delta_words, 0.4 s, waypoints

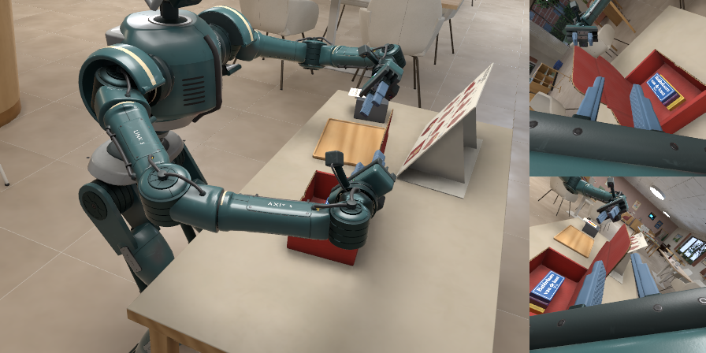R 231 467 832, 33 -1 94, 61 -76 -22, 35. L 287 474 1123, -38 29 -88, -39 81 43, 36. Base. Camera 746, 4 52 85, 100 -7 0

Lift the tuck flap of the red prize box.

R right 9 away 4 tipaway 13 tipleft 38 L right 39 up 8 near 21 tipaway 5 ccw 11 tipleft 48 B500500500
